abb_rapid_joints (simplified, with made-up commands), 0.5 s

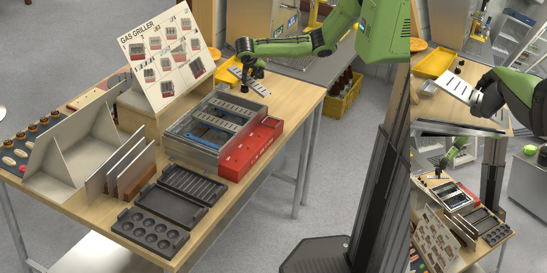R joints 3 32 89 -113 139, 349 -472 980, 14 -15 -98, -80 -60 -2, 38, tips 15 20 124, 24 74 125, 6 74 125, -10 42 56. Torso joints 931. Base. Camera 739 1255 2008, -10 -79 -60, -99 12 0
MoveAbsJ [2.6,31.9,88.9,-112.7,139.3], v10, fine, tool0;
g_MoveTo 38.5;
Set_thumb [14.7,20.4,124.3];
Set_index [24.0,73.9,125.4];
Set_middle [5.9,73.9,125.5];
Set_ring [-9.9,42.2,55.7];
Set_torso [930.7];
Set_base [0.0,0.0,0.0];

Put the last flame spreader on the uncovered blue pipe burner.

MoveAbsJ [2.7,31.8,89.1,-112.9,139.3], v300, fine, tool0;
g_MoveTo 23.9;
Set_thumb [17.1,43.3,118.3];
Set_index [22.7,61.5,122.4];
Set_middle [5.5,61.5,121.6];
Set_ring [-9.8,41.8,56.5];
Set_base [0.0,0.0,10.5];
